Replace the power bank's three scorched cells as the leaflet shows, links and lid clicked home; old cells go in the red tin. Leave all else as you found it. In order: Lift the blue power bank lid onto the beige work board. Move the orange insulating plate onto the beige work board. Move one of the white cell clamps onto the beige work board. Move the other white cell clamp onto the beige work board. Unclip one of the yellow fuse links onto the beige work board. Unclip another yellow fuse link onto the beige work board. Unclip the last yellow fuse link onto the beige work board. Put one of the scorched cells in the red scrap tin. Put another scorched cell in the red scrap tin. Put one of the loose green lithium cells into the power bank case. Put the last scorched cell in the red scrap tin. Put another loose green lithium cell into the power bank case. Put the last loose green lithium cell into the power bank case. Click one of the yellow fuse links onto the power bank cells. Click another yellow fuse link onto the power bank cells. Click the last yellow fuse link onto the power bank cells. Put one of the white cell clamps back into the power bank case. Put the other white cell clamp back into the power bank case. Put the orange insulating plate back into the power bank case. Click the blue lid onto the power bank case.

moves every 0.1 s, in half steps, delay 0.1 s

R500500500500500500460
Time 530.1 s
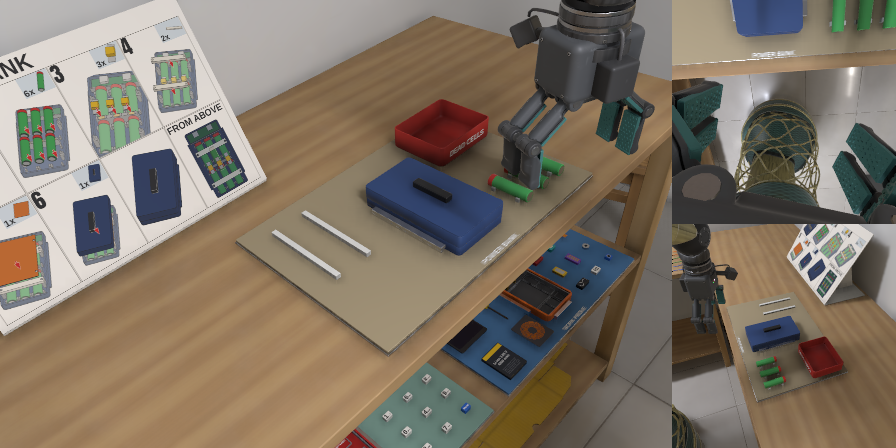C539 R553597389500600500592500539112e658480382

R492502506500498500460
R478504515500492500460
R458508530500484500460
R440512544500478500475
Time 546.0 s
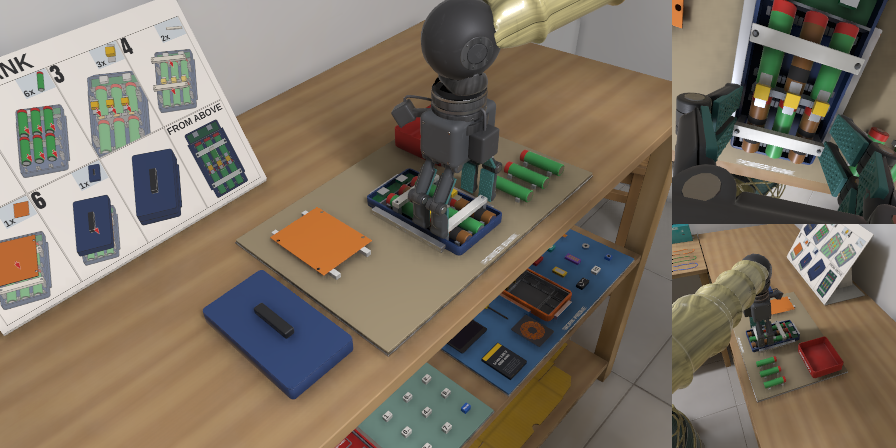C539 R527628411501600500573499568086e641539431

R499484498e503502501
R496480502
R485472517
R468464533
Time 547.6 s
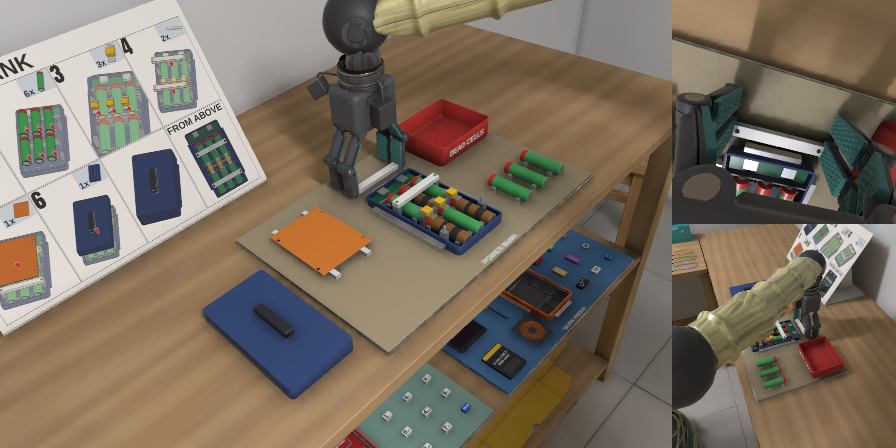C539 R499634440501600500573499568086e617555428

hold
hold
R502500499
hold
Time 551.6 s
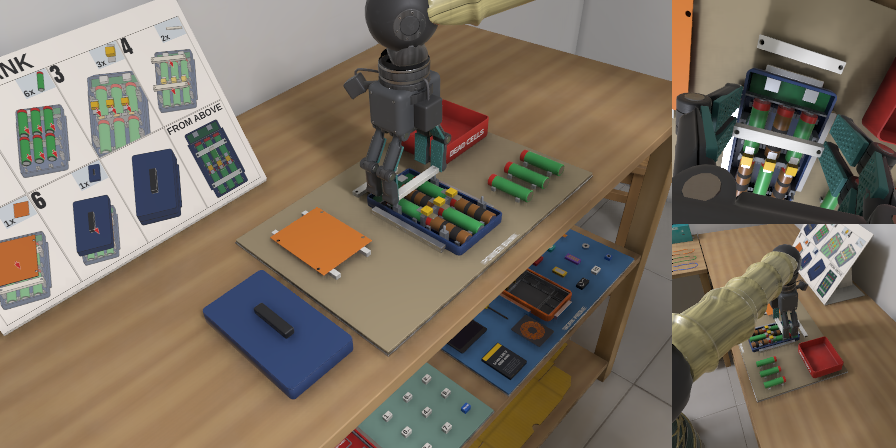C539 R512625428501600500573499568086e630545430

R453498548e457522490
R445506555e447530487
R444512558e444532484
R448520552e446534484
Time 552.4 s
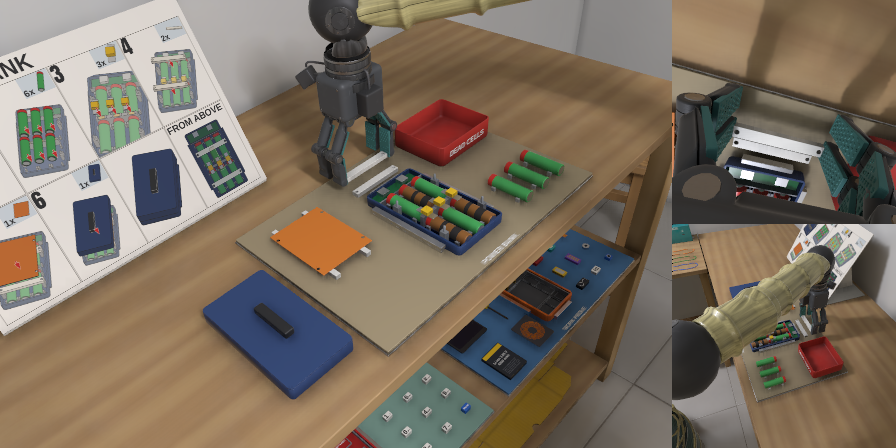C539 R495632445501600500573499568086e612557426

R499516498
R501510497500500500512
R500504500
hold
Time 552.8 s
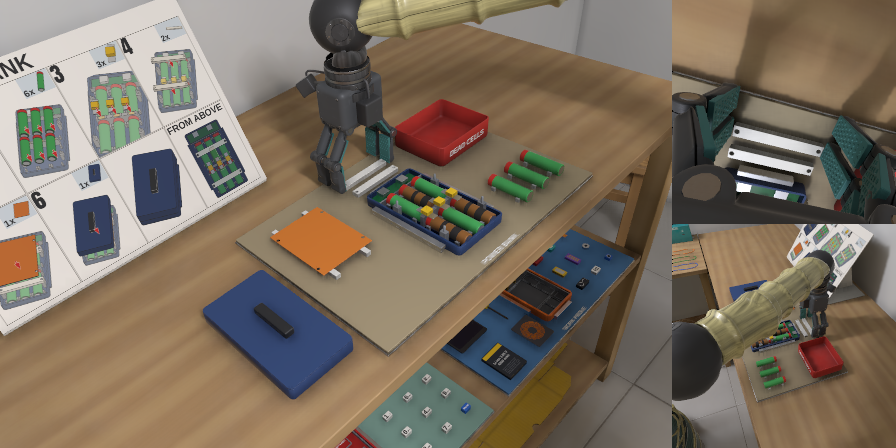C539 R495634445501600500573499568098e612558426

hold
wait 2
R499488498
R503476497500500500460
R509462485500500500460e513480501
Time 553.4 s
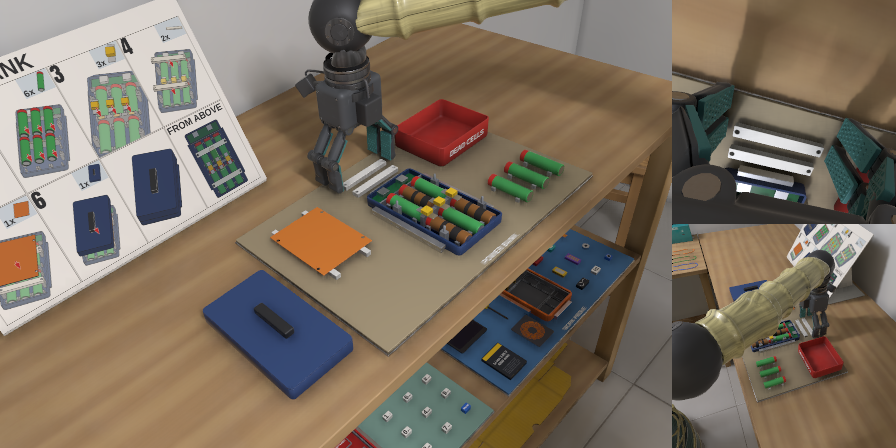C539 R495632445501600500573499568098e612557426

R520456470500500500460e526470505
R533458449500500500460e541460509
R545468432500500500463e550456512
R552478422e550458510
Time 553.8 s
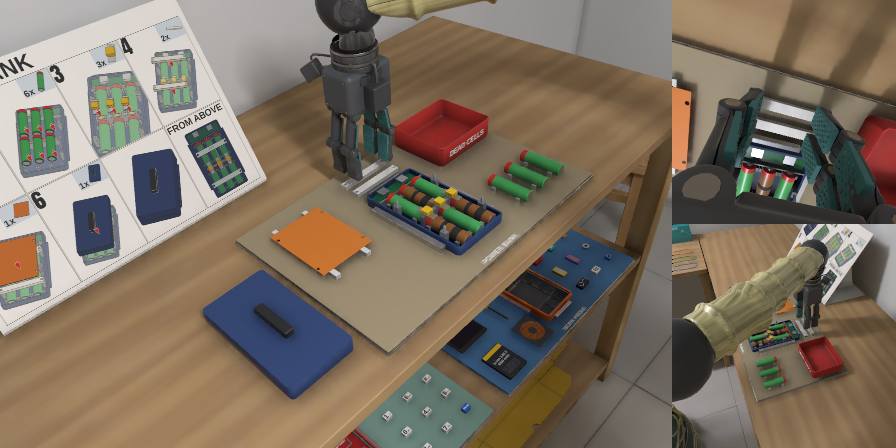C539 R502623435501600501573499568017e620548427

R553488420e549462508
R550494423e544468506
R546498429e536476504
R536504446e526486505
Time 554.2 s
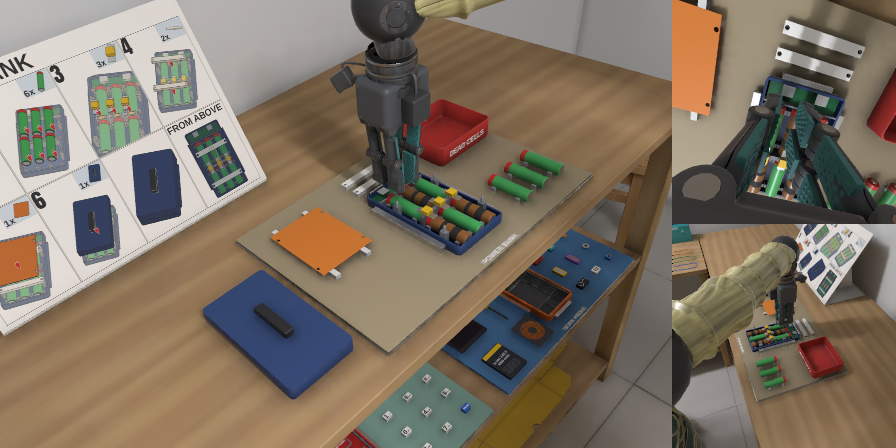C539 R512622418500600501573499568016e630541428

R523508462
R512506482
R504502494
hold
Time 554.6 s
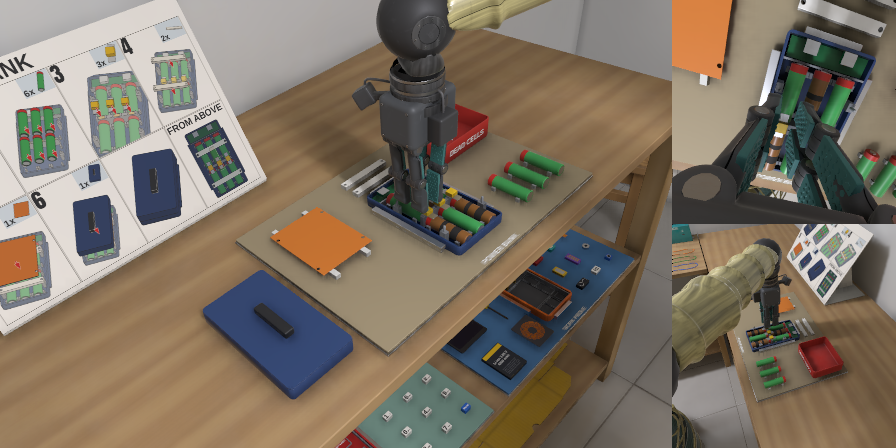C539 R516623413501600500573499568016e632539429

hold
R501504497
R503510497
R502514499
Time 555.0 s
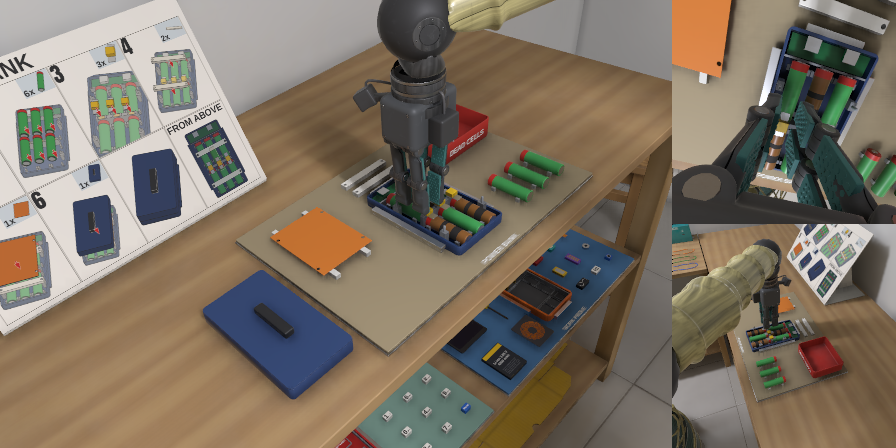C539 R516624413501600500573499568017e632540429

R500514500
R500510500
R500506500
hold
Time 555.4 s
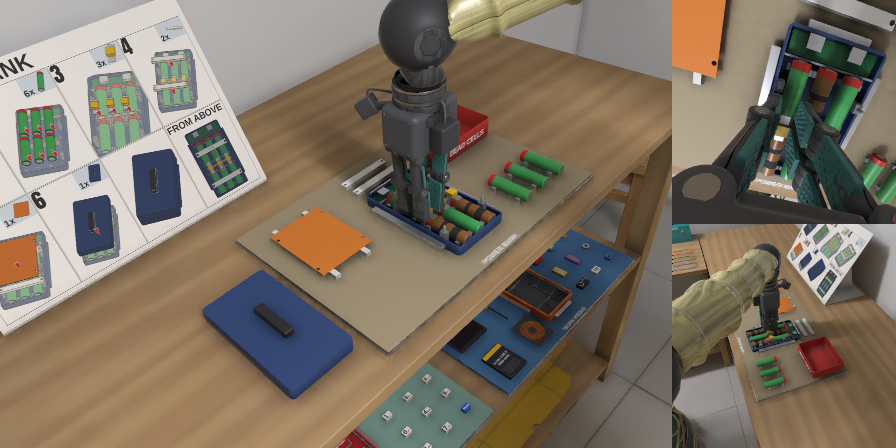C539 R516626413501600500573499568016e632541429

hold
R500498500500500500483
hold
R500500500
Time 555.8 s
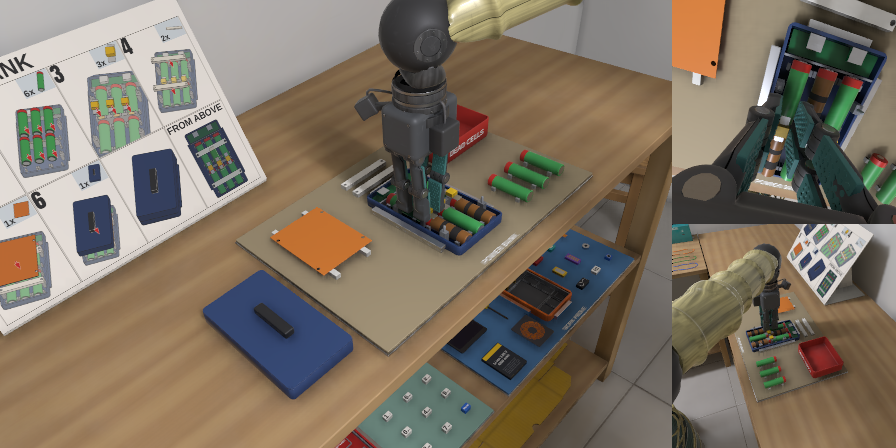C539 R516626413501600500573499568011e632541429

hold
hold
hold
R500496500
R500490500
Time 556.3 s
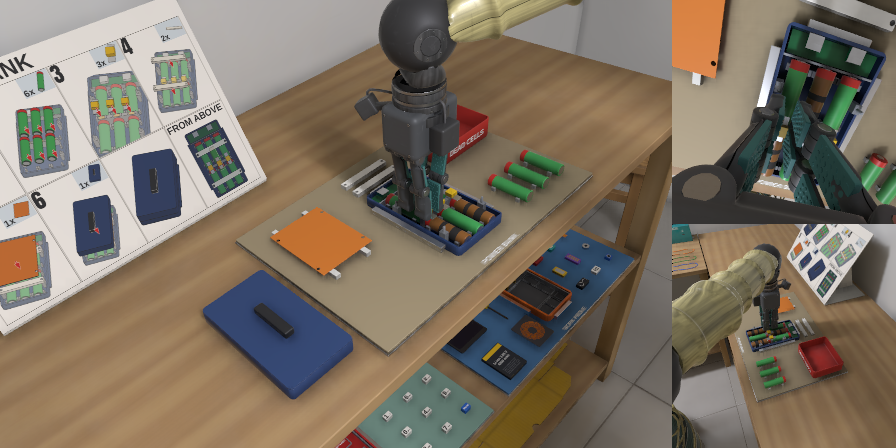C539 R516626413501600500573499568011e632540429

R500484500e503500501
R496482495
R484488476
R469496452
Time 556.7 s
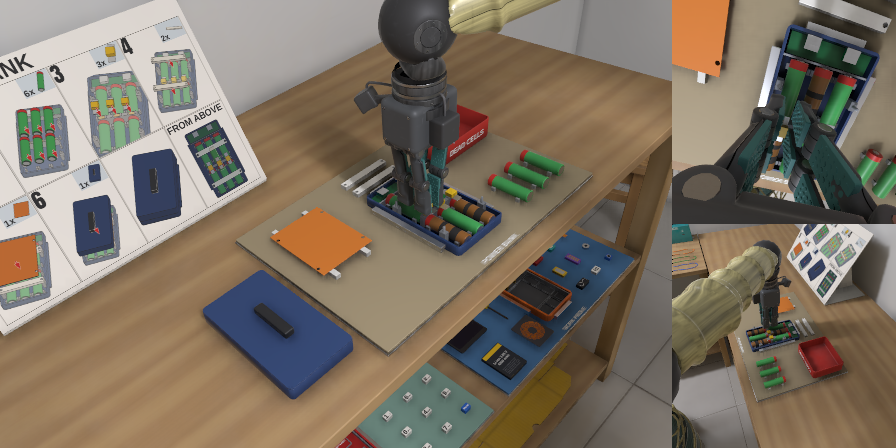C539 R515623411501600500573500568011e631540428

R455504434e449500476
R448508426e438506471
R447512424e437504468
R451512427e439504469
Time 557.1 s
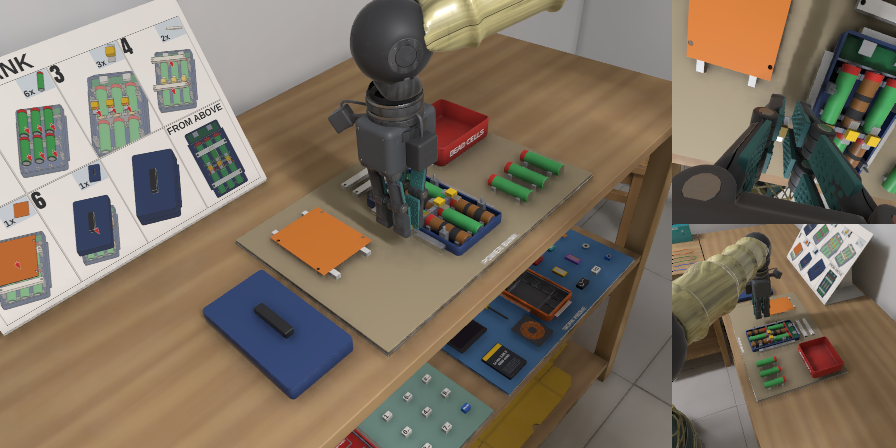C539 R505624398501600500573499568011e618540422

R461518442e451510477
R473526461
R486526482
R497520493
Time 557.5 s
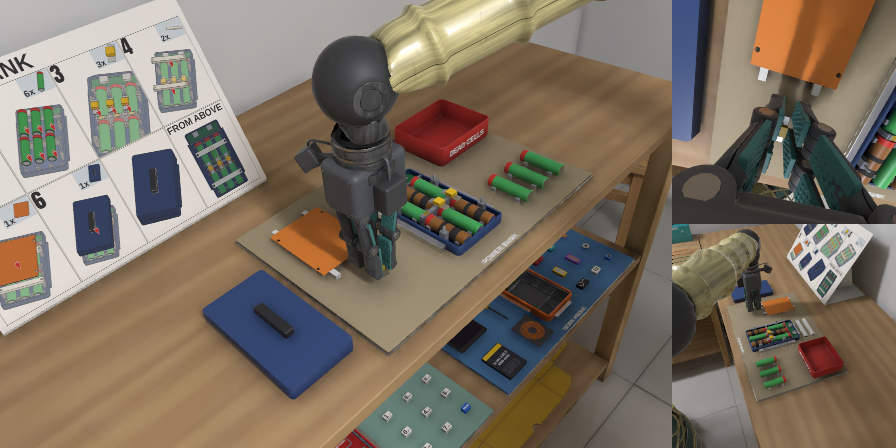C539 R498628387501600500573499568011e609542418

R502514499
R500510500500500500510
R500506500500500500509
R500502500
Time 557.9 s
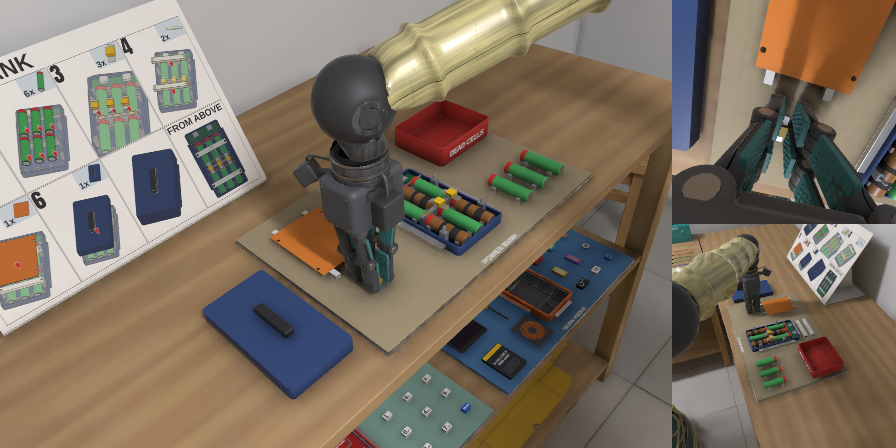C539 R497631387501600500573499568021e609542418

hold
hold
hold
R500488500
